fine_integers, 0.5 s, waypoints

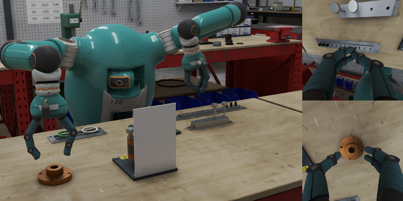R 650 -428 936, 14 -5 -99, -26 -96 1, 58, tips 0 -38 145, 12 37 146, -12 37 146. L 398 183 977, -10 27 -96, -8 -96 -26, 0, tips 0 5 144, 12 -5 147, -12 -3 145. Base. Camera 1627 -632 1320, -86 43 -26, 45 89 -2
65027,-42839,93639,30754,-4103,2225,5761,0,-3786,14546,1151,3666,14632,-1152,3704,14628,39802,18278,97676,-28672,948,1620,0,0,479,14412,1151,-509,14650,-1152,-258,14451,0,0,0

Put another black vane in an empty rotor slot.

65014,-42834,93680,30762,-4102,2235,5780,0,-3814,14549,1151,3614,14660,-1152,3738,14631,43679,4157,99005,-25287,13158,-780,0,0,-423,13950,1152,443,14216,-1152,195,14267,0,-1,0
